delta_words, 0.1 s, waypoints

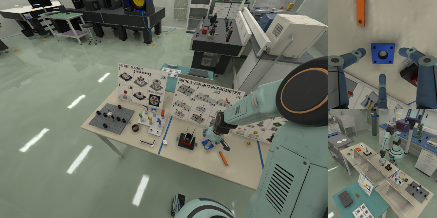R 287 673 274, 0 100 0, -99 0 15, 79, tips 0 -48 146, 41 24 147, -41 24 146. Base. Camera 699, 0 78 63, 100 0 0

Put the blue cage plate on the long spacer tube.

R left 2 down 19 near 1 tipaway 0 open 1i501500500m500500500 B500500500
